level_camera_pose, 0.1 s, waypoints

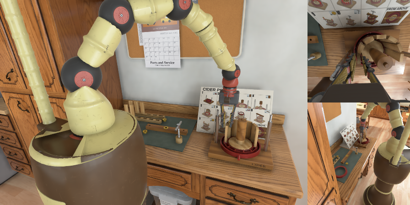R 344 529 882, -1 100 0, 91 1 -41, 22. Base. Camera 699, -4 39 92, 100 9 0
R586632471499600500591501459022 B500500500

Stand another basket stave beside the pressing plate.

R586621471500600500591500458022 B500501500
